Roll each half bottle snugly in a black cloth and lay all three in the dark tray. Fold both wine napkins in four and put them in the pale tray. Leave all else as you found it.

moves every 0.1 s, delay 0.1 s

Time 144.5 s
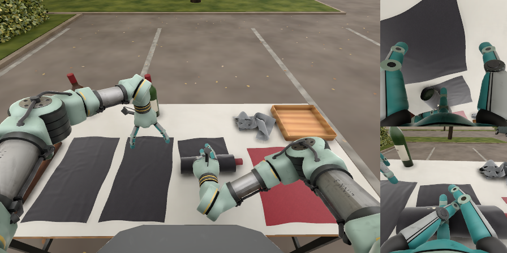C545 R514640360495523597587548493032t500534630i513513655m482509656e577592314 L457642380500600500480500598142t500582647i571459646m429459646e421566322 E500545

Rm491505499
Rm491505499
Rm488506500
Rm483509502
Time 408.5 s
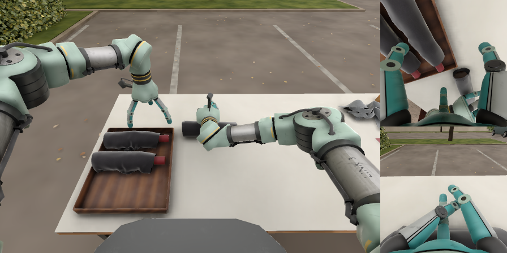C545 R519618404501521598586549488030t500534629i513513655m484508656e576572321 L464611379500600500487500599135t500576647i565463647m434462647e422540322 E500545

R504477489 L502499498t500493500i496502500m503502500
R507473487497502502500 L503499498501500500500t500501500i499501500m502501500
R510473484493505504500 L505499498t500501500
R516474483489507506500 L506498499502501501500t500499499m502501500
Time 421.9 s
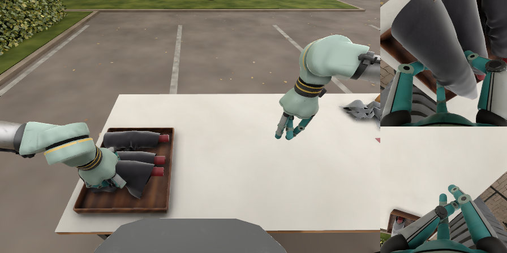C545 R575601348500600500500500400030t500534630i513513655m484508656e623540295 L443624322500597524501476597052t500551646i517481644m483480644e378544295 E500545

hold
hold
hold
hold
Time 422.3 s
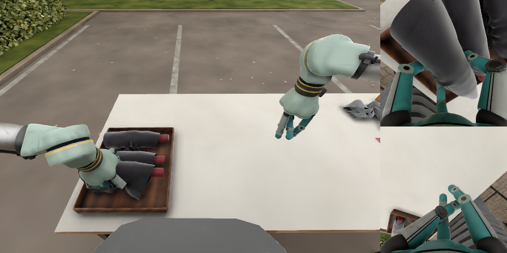C545 R575600348500600500500500400030t500534630i513513655m484508656e623540295 L443624322500597524501476597052t500551646i517481644m483480644e377543295 E500545

L500497499
L501498499
L502499500
hold
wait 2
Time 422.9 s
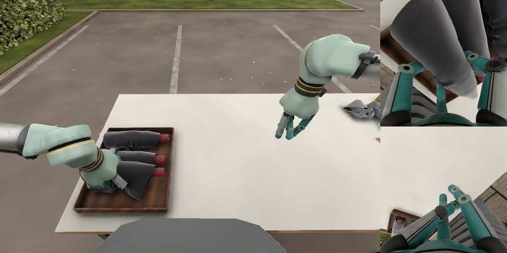C545 R575600348500600500500500400030t500534630i513513655m484508656e623540295 L443625322500597524500476597052t500551646i517481644m483480644e378544295 E500545

hold
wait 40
L501498498
L501500498
L502502498
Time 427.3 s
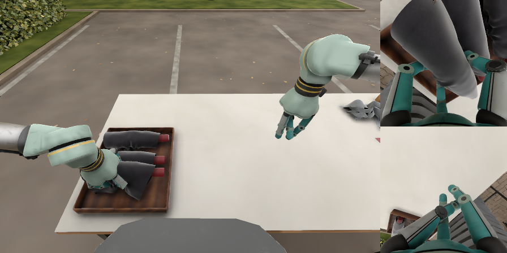C545 R575600348500600500500500400030t500534630i513513655m484508656e623540295 L443625322500597524500476597052t500551646i517481644m483480644e378544295 E500545

L503503499
L503504499
L503504499
L502504498
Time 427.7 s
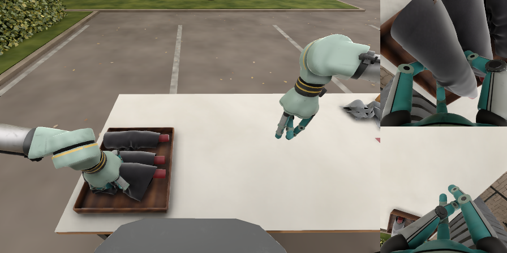C545 R575600348500600500500500400030t500534630i513513655m484508656e623540295 L444628322500597524501476597052t500551646i517481644m483480644e379546297 E500545

L501504497
L500505496
L500504496
L500504495
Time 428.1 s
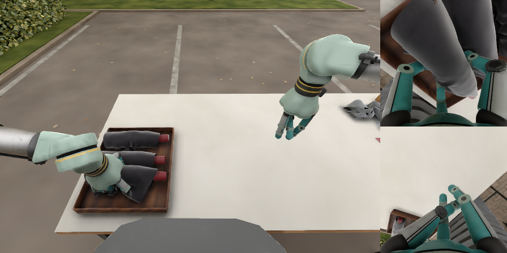C545 R575600348500600500500500400030t500534630i513513655m484508656e623540295 L444631321500597524500476597052t500551646i517481644m483480644e379548297 E500545

L500503495
L500503493
L500502493501500500500
L500501491
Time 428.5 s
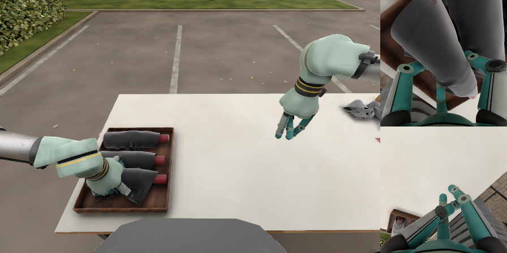C545 R575600348500600500500500400030t500534630i513513655m484508656e623540295 L444633320500597524501476597052t500551646i517481643m483480644e379550297 E500545

L500501491
L500500491
L500500491e501498501
L500499492e500499500
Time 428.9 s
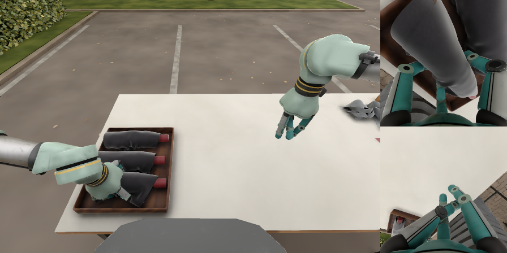C545 R575600348500600500500500400030t500534630i513513655m484508656e623540295 L444634317500597524500476597052t500551646i517481643m483480644e379551297 E500545

L501499492e501500501
L500499492
L500498493
hold
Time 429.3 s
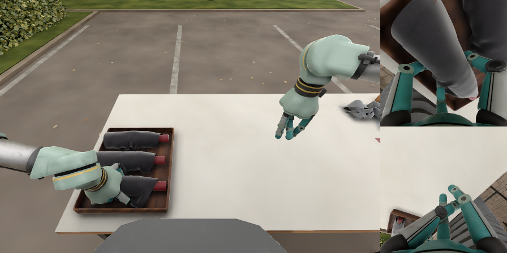C545 R575601348500600500500500400030t500534630i513513655m484508656e623540295 L444635315500597525501475597052t500551646i517481644m483480644e379551297 E500545

hold
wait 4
L500498498
L500499498
L500500498
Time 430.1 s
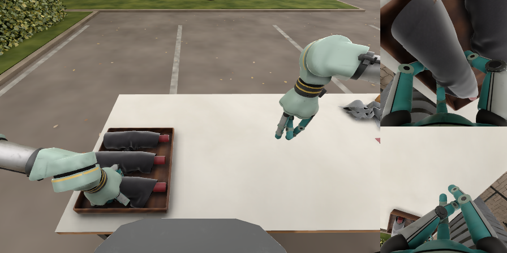C545 R575601348500600500500500400030t500534630i513513655m484508656e623540295 L444635314500597525501475597052t500551646i517481644m483480644e379552297 E500545

L501500498
L501500498
L501500498m506513496
L500500499
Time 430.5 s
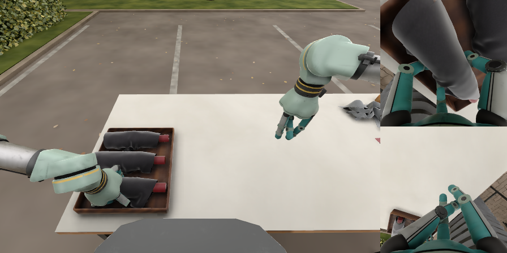C545 R575601348500600500500500400030t500534630i513513655m484508656e623540295 L444636314500597525500475597052t500551646i517481644m483481643e379552297 E500545

L500500499
L500500498
L500500498
L500500498
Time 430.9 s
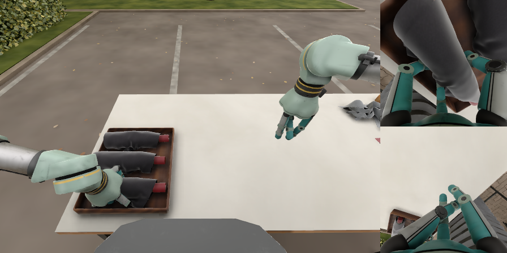C545 R575601348500600500500500400030t500534630i513513655m484508656e623540295 L444637314500597525500475597051t500551646i517481644m484481643e379553297 E500545

L500497499
Li495512496
hold
hold
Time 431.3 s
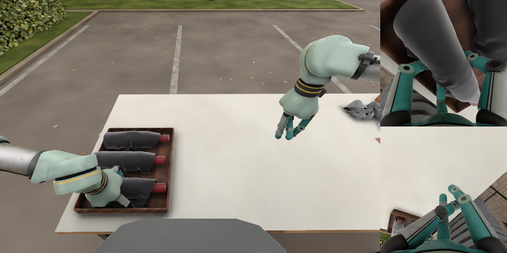C545 R575601348500600500500500400030t500534630i513513655m484508656e623540295 L444637314500597525500475597051t500551646i516481643m484481643e379553297 E500545

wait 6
L500499499500500500500i493508497
Lt500482498i499505499m499509499
Lt500488499i510498502m487502502
Lt500492500i518495503m480499503
